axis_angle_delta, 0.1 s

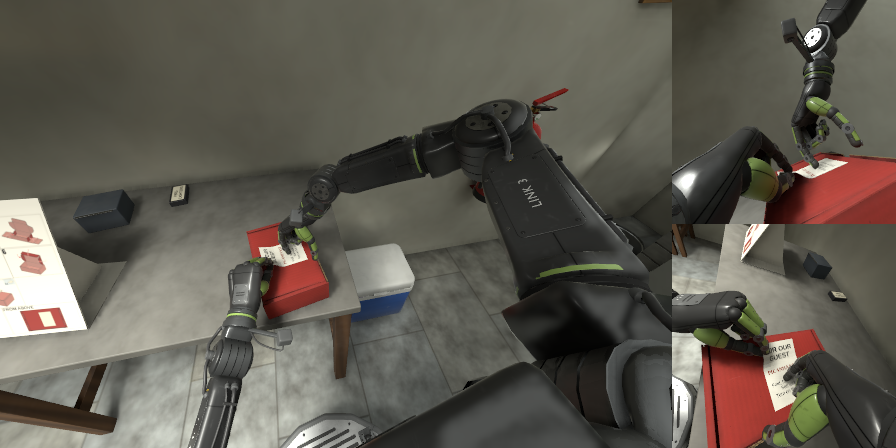R 510 -97 95, -27 -2 -96, 70 69 -21, 46, tips 15 2 124, 14 84 125, 6 43 75, -10 40 66, -21 39 59. L 502 -16 96, 71 -46 -53, -58 4 -82, 0, tips 16 -40 123, 18 -50 123, 7 -45 63, -10 -43 56, -22 -41 51. Base. Camera 96 -32 623, 65 -26 -72, -38 -93 0

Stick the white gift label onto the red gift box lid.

right position: -0.4 0.7 -0.9; rotation: -0.42 0.85 0.32 0.9; gripper: 5.1; thumb: 0.0 0.0 0.0; index: 0.2 1.2 -0.1; middle: 0.0 0.0 0.0; ring: 0.0 0.0 0.0; little: -0.1 0.0 0.0
left position: 0.0 0.0 0.1; thumb: 0.4 -0.9 -0.3; index: 0.1 0.9 -0.4; middle: 0.0 0.0 0.0; ring: 0.0 0.1 0.0; little: 0.1 0.1 0.1
base: 0.0 0.0 0.0
